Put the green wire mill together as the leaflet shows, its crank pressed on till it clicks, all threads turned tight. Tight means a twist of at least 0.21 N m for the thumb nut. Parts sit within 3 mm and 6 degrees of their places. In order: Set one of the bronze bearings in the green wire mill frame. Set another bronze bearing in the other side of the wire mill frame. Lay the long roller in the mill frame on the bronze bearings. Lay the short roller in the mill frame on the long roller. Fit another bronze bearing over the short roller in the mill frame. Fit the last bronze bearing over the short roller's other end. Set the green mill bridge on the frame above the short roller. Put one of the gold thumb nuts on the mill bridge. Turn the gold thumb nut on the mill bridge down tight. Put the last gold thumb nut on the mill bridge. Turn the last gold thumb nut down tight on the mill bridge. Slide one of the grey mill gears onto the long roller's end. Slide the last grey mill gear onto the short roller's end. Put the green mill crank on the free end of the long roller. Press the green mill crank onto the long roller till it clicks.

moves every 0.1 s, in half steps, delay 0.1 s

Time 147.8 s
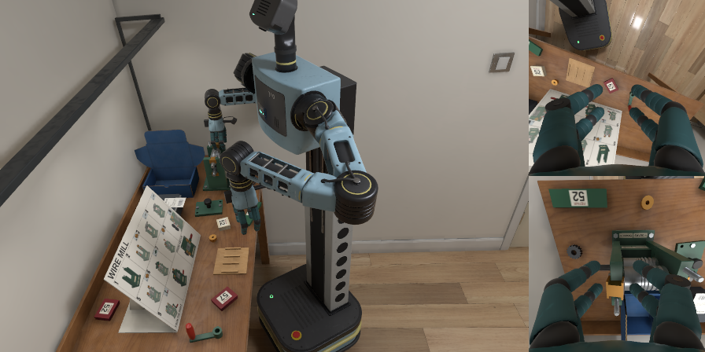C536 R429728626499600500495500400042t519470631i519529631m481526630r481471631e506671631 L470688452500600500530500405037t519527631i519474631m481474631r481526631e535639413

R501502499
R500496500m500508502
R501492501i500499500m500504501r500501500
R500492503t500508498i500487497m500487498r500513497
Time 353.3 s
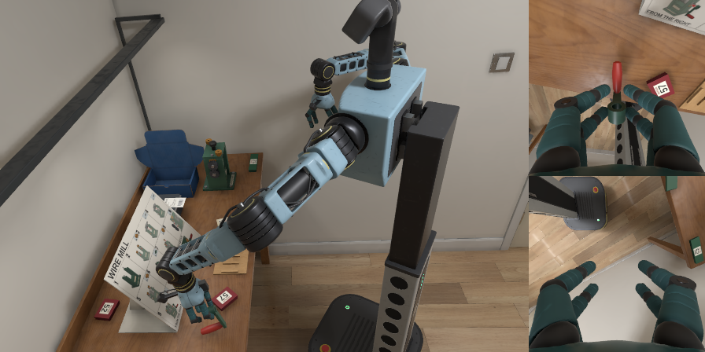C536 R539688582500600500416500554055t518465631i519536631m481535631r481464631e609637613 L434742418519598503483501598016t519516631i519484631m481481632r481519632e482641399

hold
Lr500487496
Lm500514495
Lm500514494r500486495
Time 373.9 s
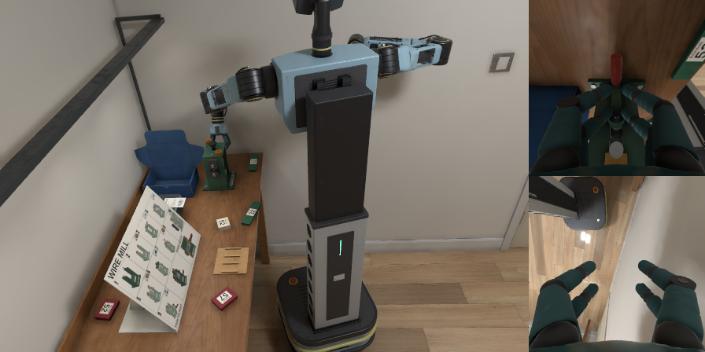C536 R579688642500600499479501598055t518465631i519536631m481535631r481464631e651637613 L425748642497591458600500494012t519514631i519486631m481486631r481514631e435661596

hold
hold
hold
hold
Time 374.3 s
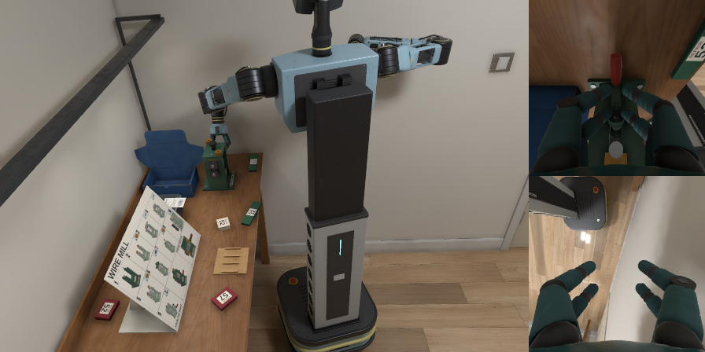C536 R579688642500600499479501598055t518465631i519536631m481535631r481464631e651637613 L425748642498591458600500494012t519514631i519486631m481486631r481514631e434661596

L499500477r500501501
L498500472
L498500466
L496500462
L495500461m500500501
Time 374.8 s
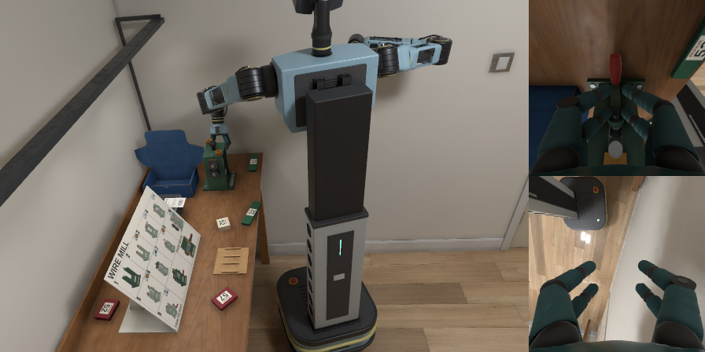C536 R579689642500600499479501598055t518465631i519536631m481535631r481464631e651637613 L426748641498591459600500494012t519514631i519486631m481485631r481514631e433661595

hold
Lm500501501
hold
L495502463
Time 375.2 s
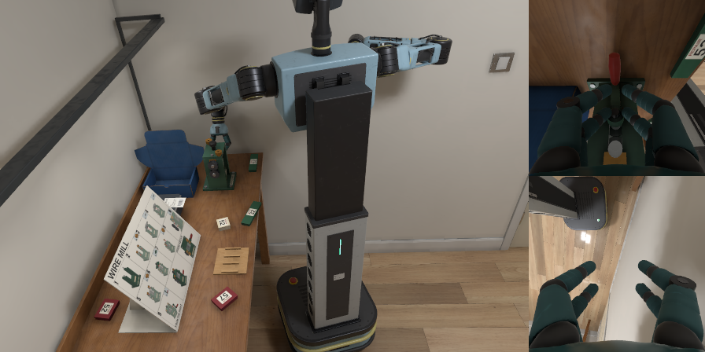C536 R579689643500600499479501598055t518465631i519536631m481535631r481464631e651637613 L426747641497591459600500493012t519514631i519486631m481485631r481516632e431661593

Lr500498499
Lm500502501
L495502458r500497499
L495502455
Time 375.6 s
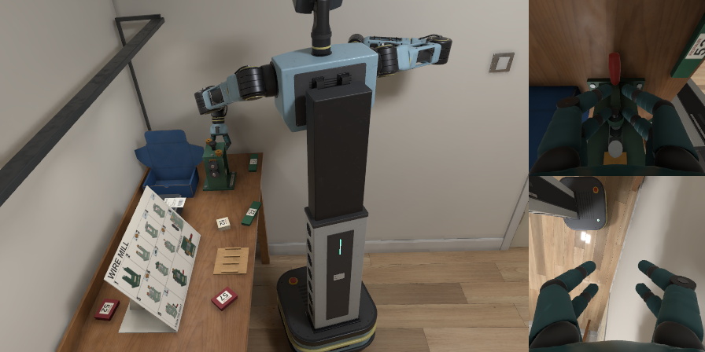C536 R579689643500600499479501598055t518465631i519536631m481535631r481464631e651637613 L426747641497591459600500493012t519514631i519486631m481485631r481516632e431661593

Lr500496499
hold
hold
L494502468m500503502r500495499
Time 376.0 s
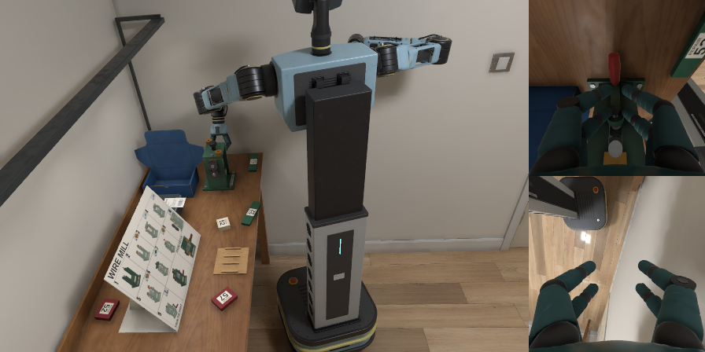C536 R579689643500600499479501598055t518465631i519536631m481535631r481464631e651637613 L426747641497591459600500492012t519514631i519486631m481485631r481516632e430660592

L501494484503500500500
hold
Lr500495498
L498498482m500504499
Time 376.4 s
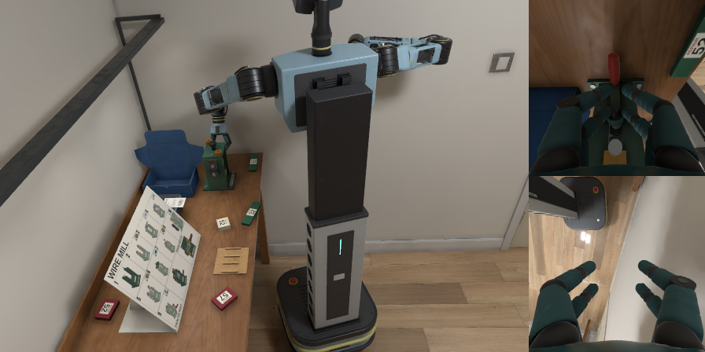C536 R579688641500600500478500598055t518465631i519536631m481535631r481464631e651637613 L426747641497592462600499491012t519514631i519486631m481484633r481515632e430660592

hold
L497500479496496502500t500505500i500495500m500500498r500500498
L494504471493492502500m500499498
L491508462489488503500t500504500i500496500m500499498r500501498
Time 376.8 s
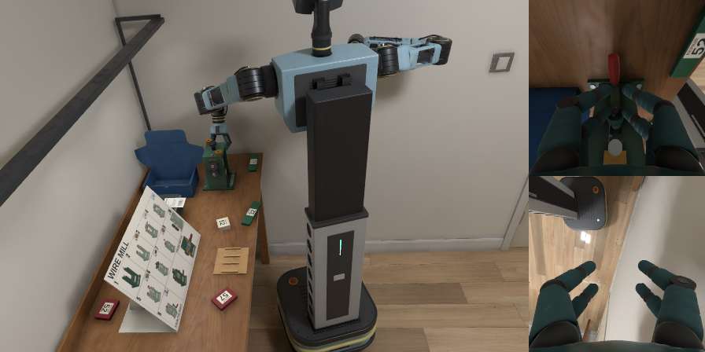C536 R579689642500600499478501598055t518465631i519536631m481535631r481464631e651637613 L426747641497592461600499491016t519516631i519484631m481484632r481515631e431660593

Lm500499499r500501499
L493504469m500498500r500501500
L494502471m500497501r500501501
Lm500496502r500501501
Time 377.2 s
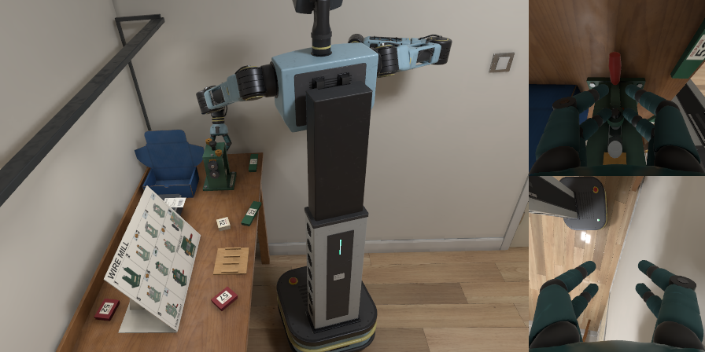C536 R579689643500600499479501598055t518465631i519536631m481535631r481464631e651637613 L426748641498590457600500495021t519519631i519482631m481485629r481517630e432661594

Lm500495502r500501501
Lm500494503r500501501
hold
Lm500493503
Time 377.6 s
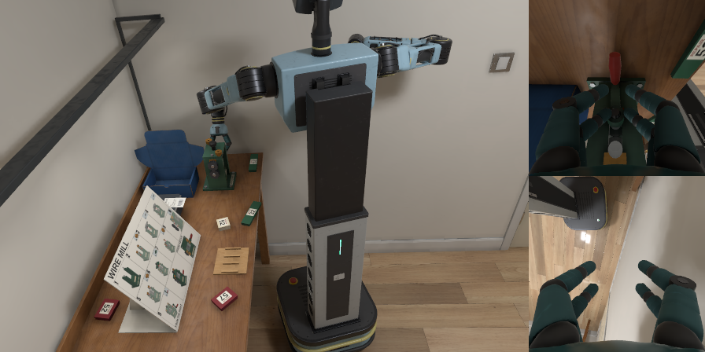C536 R579689642500600499479501598055t518465631i519536631m481535631r481464631e651637613 L426748641498590457600500495021t519519631i519482631m481485629r481519631e433661595

Lm500492504
L494500471
Lm500491504
Lm500491504
Lm500491504
Lm500490504
hold
Lm500490503
Lm500489503
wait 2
Lm500489503
Lm500488503
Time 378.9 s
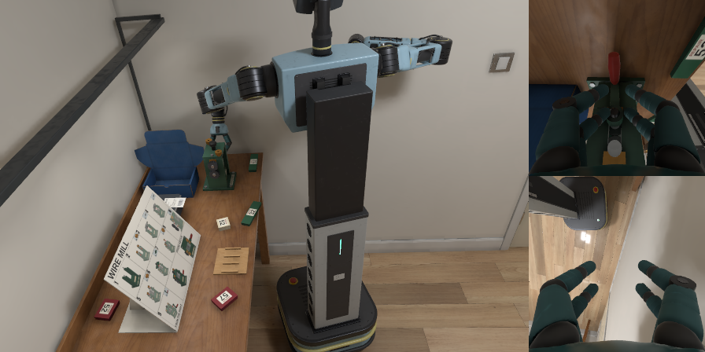C536 R580689642500600499479501598055t518465631i519536631m481535631r481464631e651637613 L426747641497590457600500494021t519519631i519482631m481483631r481519631e433661595

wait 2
Lm500488503
hold
Lm500487503
hold
Lm500501500
Lm500508498r500497499
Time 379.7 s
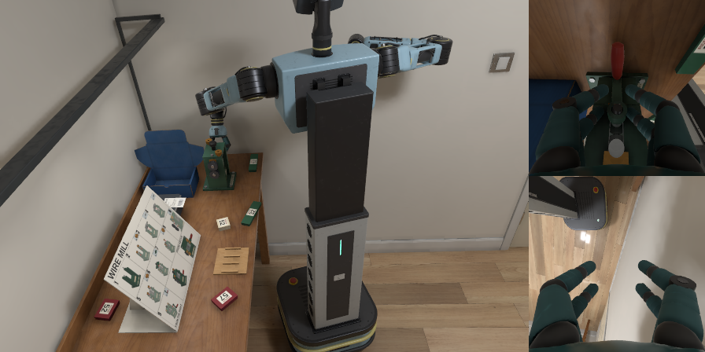C536 R579688641500600500478500598055t518465631i519536631m481535631r481464631e651637613 L425748636498590457600501496021t519519631i519482631m481472634r481521632e432661593

Lm500511497
Lm500508498r500496499
Lr500495499
hold
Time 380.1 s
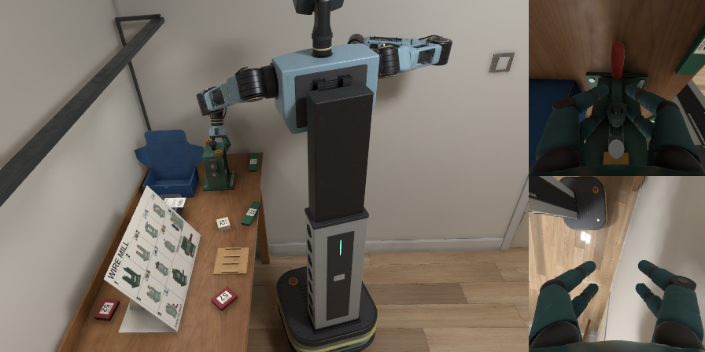C536 R579689642500600499478501598055t518465631i519536631m481535631r481464631e650637614 L425748637498590456600501497021t519519631i519482631m481480632r481521632e433662594

hold
Lr500495498
Lm500503499
Lr500494498
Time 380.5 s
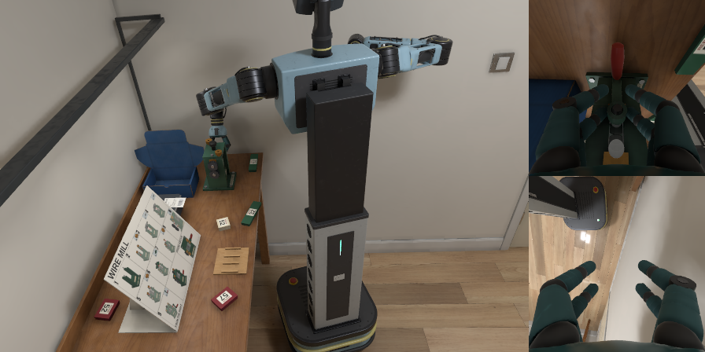C536 R579688641500600500479500598055t518465631i519536631m481535631r481464631e650637614 L425748637498590457600501497021t519519631i519482631m481480632r481520631e433662594

hold
Lm500504499
Lr500494498
Lr500493498
Lm500504499
L500498500m500505499
L500498506
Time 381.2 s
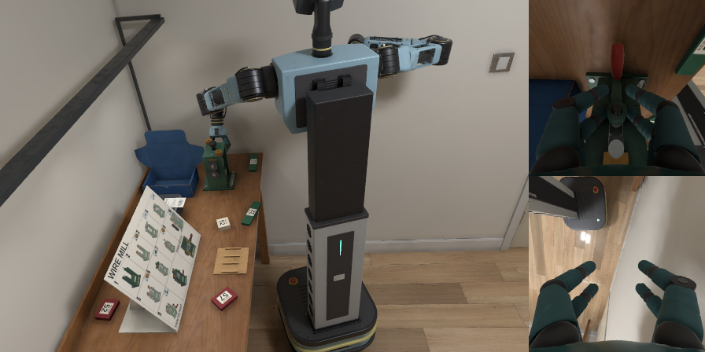C536 R579688641500600500479500598055t518465631i519536631m481535631r481464631e650637614 L425748637498590456600501497021t519519631i519482631m481480631r481520631e433662594

L500498508r500492498
L502498510m500505498
L500498508
hold
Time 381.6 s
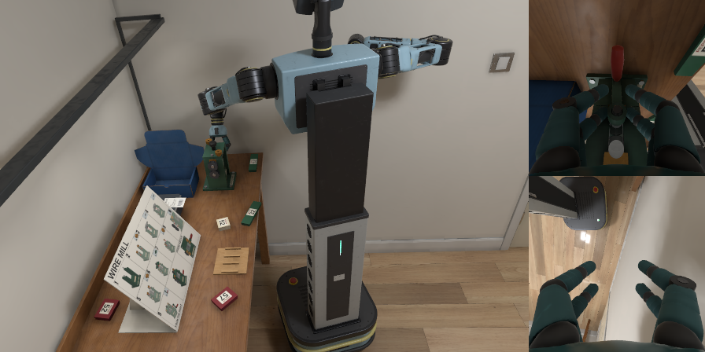C536 R579688641500600500479500598055t518465631i519536631m481535631r481464631e650637614 L425748639498590456600501497021t519519631i519482631m481480631r481520631e435662596

Lm500506498r500492498
L500498500500500500500r500491498
hold
Lm500506498r500491497
Lm500507498r500491497
hold
Lr500490497
hold
Lm500508498
Lr500490496
hold
L500498500
L501498511
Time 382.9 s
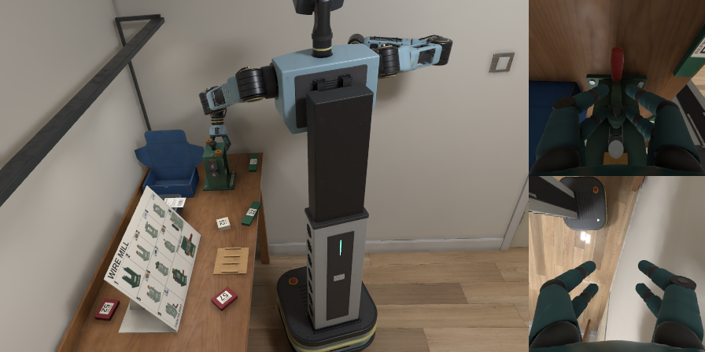C536 R579688641500600500479500598055t518465631i519536631m481535631r481464631e650637614 L425748639498590456600501497021t519519631i519482631m481480631r481519631e435662596

L500496524m500509498
L502488534r500489496
L503480535t500503500i500496500m500505498r500493497
L503462527t500515500i500484500m500485500r500514501
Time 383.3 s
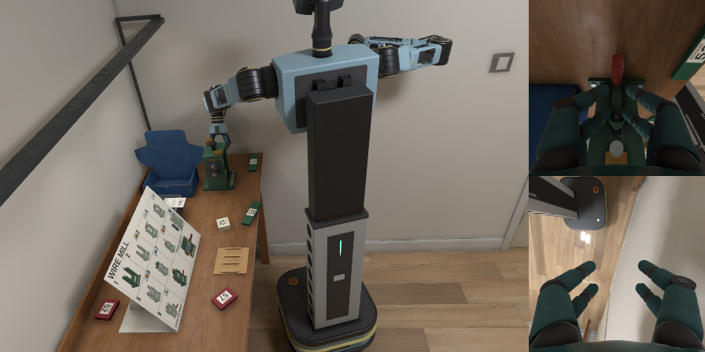C536 R579688641500600500479500598055t518465631i519536631m481535631r481464631e650637614 L425747644498590456600500497022t519519631i519481631m481487630r481512628e441662601

L502442518506500500500t500519500i500481500m500476501r500525503
L499418507511500499500m500478501r500524502
L499398499520502499500
L500386494525502499500m500493500
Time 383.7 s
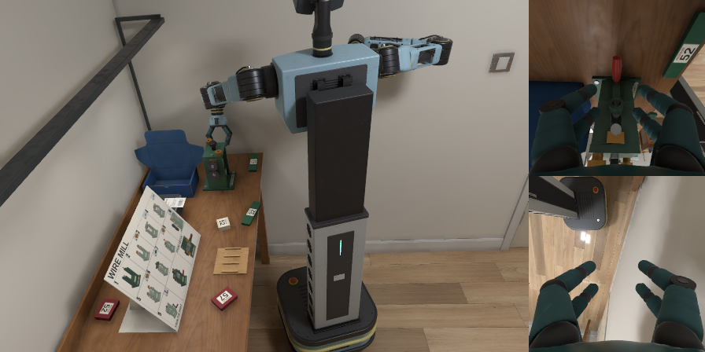C536 R579688641500600500479500598055t518465631i519536631m481535631r481464631e651637614 L425737647498591460600501496056t519537631i519464631m481466631r481533631e436658600

L501376493527502497500m500497500r500503500
L501374493527502497500
L501372496527500497500
L501378496521500497500
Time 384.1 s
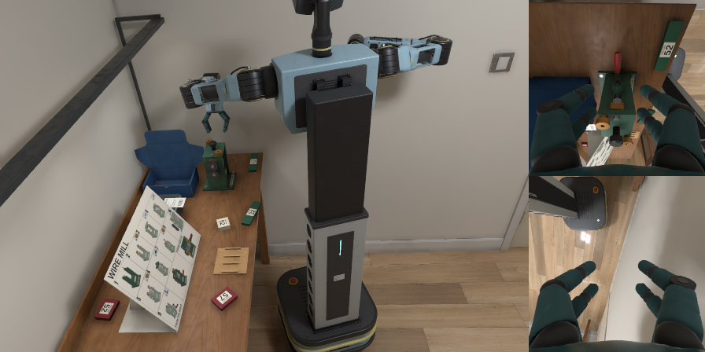C536 R579688641500600500479500598055t518465631i519536631m481535631r481464631e650637614 L425717647498597475600501495059t519538631i519462631m481462631r481538631e421649587

L501384496
L500404497
L500428497
L501458499
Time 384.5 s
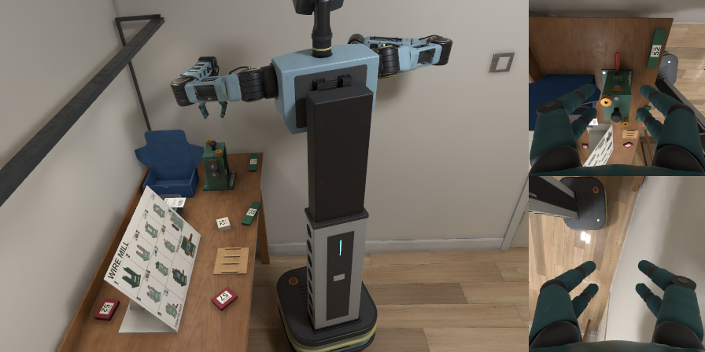C536 R579688641500600500479500598055t518465631i519536631m481535631r481464631e650637614 L425698646499598482600500495059t519538631i519462631m481462631r481538631e415641580

L501478499
L501492499500500500500
hold
hold
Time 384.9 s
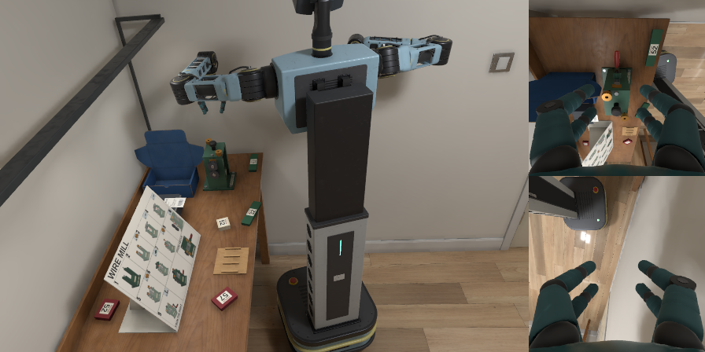C536 R579688641500600500479500598055t518465631i519536631m481535631r481464631e650637614 L425695647499598482600500495059t519538631i519462631m481462631r481538631e415640580

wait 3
L501500499
hold
L501500499
hold
hold
L500500476503482503500t500491500i500510500m500510500r500490500
L499500451504462504500t500488500i500512500m500512500r500488500
L497500419508438509500t500488500i500512500m500512500r500488500
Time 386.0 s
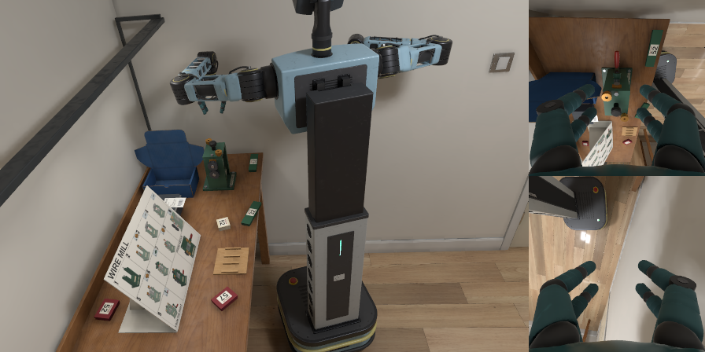C536 R579688641500600500479500598055t518465631i519536631m481535631r481464631e650637614 L425695646499598482600500497057t519537631i519463631m481464631r481537631e415640580

L494498401509422511500t500488500i500512500m500512500r500488500
L495498388509412511500t500497499i500505499m500505499r500495499
L495498386510408509500t500487496i500520494m500520494r500480494
L497498390509406508500t500495500i500505500m500505500r500495500
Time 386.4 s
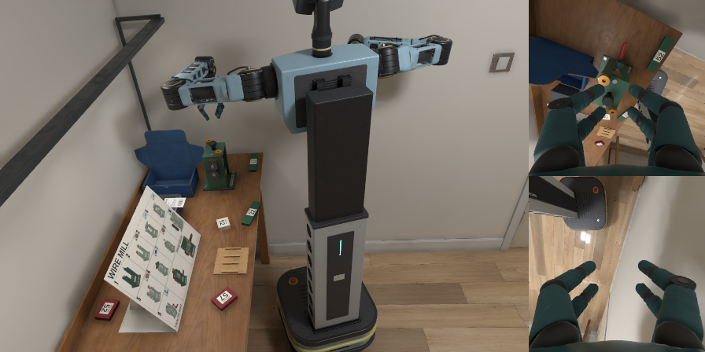C536 R579688641500600500479500598055t518465631i519536631m481535631r481464631e650637614 L424695632499599488593505536029t519522631i519477631m481477631r481523631e410638564

L497498398507406507500t500497501
L498498412509406505500t500497500i500505499m500505499r500495499
L497498425510406504500t500484493i500523489m500523489r500477489
L498498436509406502500t500500501i500498501m500498501r500502501
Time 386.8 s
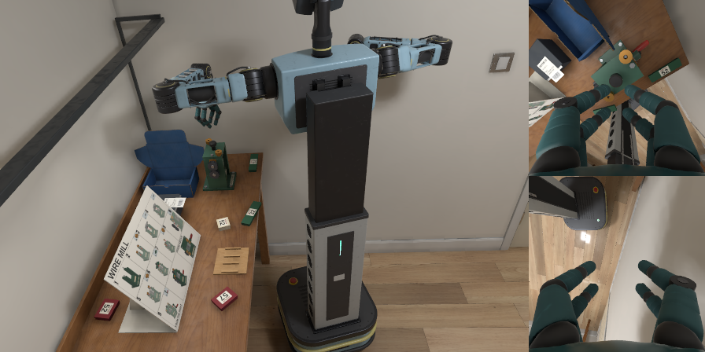C536 R579688641500600500479500598055t518465631i519536631m481535631r481464631e650637614 L424695613500600494555505583013t519516630i519486630m481486629r481514629e409629540

L498498442509406502500t500505502
L500500446508408500500e522470434
L498500448510408498500e526474432
L500498449508408497500
